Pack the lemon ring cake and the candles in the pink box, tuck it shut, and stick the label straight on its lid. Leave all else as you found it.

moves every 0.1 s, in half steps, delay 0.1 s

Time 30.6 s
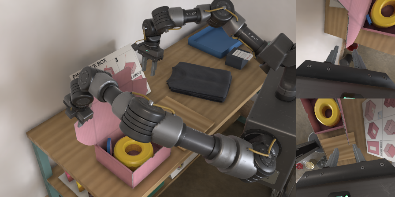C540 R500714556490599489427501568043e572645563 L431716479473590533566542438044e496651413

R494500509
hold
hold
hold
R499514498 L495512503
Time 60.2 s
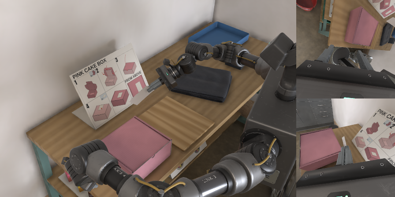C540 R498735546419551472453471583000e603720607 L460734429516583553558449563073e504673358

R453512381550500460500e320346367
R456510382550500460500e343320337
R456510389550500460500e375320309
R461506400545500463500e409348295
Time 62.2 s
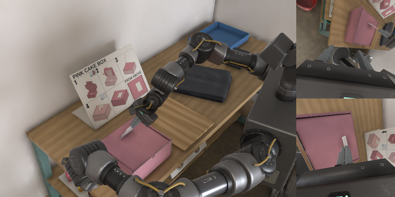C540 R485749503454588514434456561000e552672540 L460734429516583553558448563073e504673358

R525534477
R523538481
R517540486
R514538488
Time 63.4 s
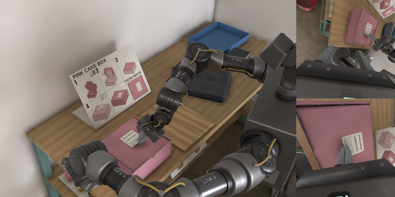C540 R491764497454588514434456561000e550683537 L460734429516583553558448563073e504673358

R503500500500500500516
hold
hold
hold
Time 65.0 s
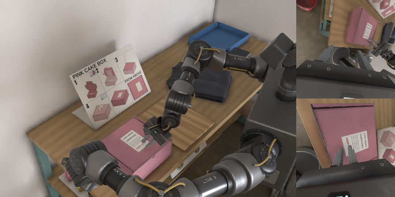C540 R498761490454588513434456561016e550678533 L460734428516583553558448563073e504673358

R463512524473490504500
R461524528473490504500
R469528522481492504500
R484532512
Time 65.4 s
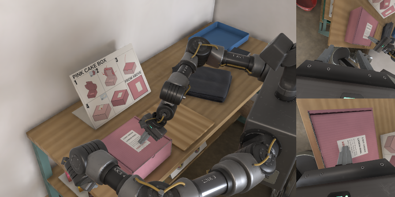C540 R492764494452587497432464564000e551681545 L460734429516583553558448563073e504673358

R492528503
R498524501
R500514503
R501510502
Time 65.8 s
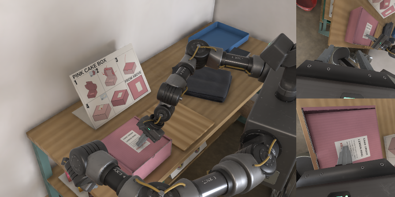C540 R490768495451587494431465564000e552686549 L460734428516583553558448563073e504673358

R501502502
R501492502
R494482509
R481476518
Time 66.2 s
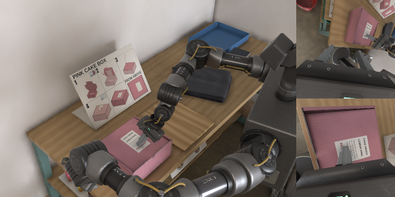C540 R490768495451587494431465564000e552686549 L460734429516583553558448563073e504673358

R471482528
R468494530
R472506527
R484516516
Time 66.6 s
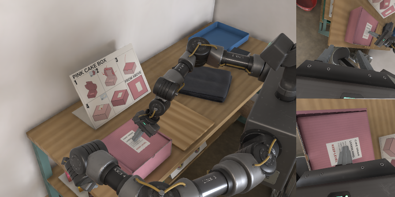C540 R484765500451587494431466564000e552684551 L460734429516583553558448563073e504673358

R493520507
R498518501
R500512500
hold
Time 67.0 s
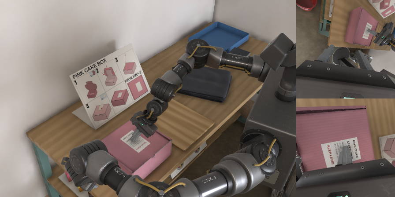C540 R483768502451587494431465564000e552687551 L461734429516583553558448563073e504673358

R500500500
R500488500
R490478510
R472476527
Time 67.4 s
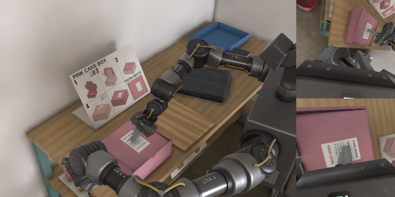C540 R483767502451587494431465564000e552686551 L460734429516583553558448563073e504673358

R464490535
R469508532
R479520519
R491522509
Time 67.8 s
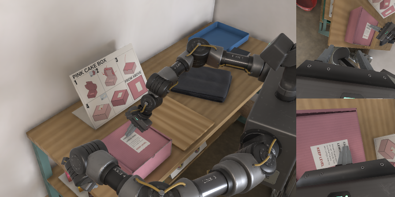C540 R477766508451587494431466564000e553686552 L460734429516583553558448563073e504673358

R498516501
hold
hold
hold
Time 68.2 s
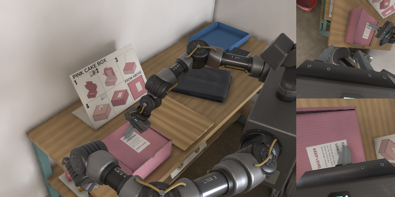C540 R476768508451587494431465564000e552688552 L461734429516583553558448563073e504673358

R502494499
R506476501499500498520
R522450504
R546430509500500500536
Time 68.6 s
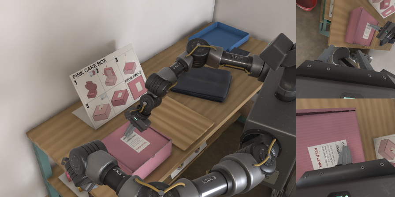C540 R476765508451587494431466564000e553686552 L460734429516583553558448563073e504673358

R573428520
R590438537500500500533
R597446547
R598448548499500498520
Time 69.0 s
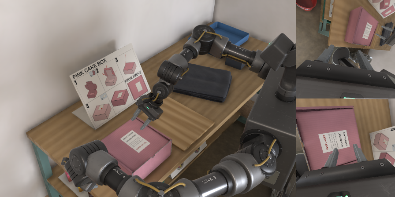C540 R491752513451587494431465564052e558676563 L460734428516583554558448563073e504673358

R598448548e555448567
R593452545502500499506e556446558
R576462535
R552474525
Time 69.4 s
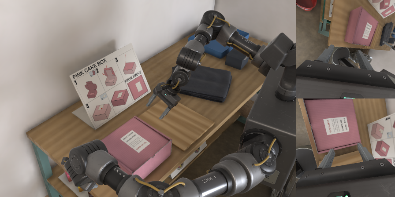C540 R509742522450587494431465564072e569666577 L460734429516583553558448563073e504673358

R525486512
R508496504
hold
hold
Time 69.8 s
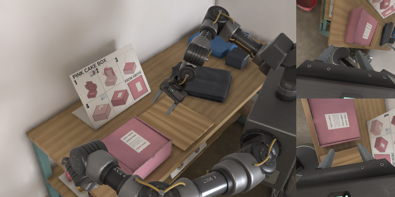C540 R514740524451587494431465564072e573663581 L460734429516583553558448563073e504673358

hold
hold
hold
hold
hold
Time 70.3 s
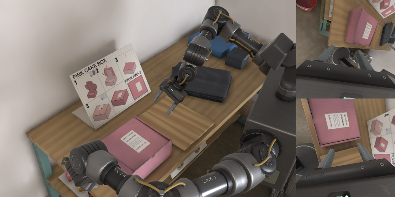C540 R514740524451587494431465564072e573663581 L460734429516583553558448563073e504673358

hold
hold
hold
hold
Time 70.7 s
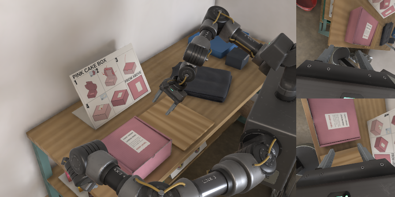C540 R514740524451587494431465564072e573663581 L460734429516583553558448563073e504673358

hold
hold
hold
hold
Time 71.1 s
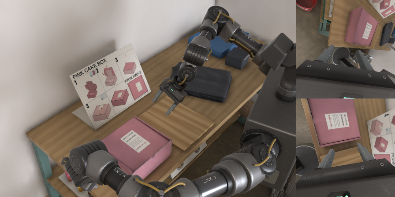C540 R514740524451587494431465564072e573663581 L460734429516583553558448563073e504673358

done
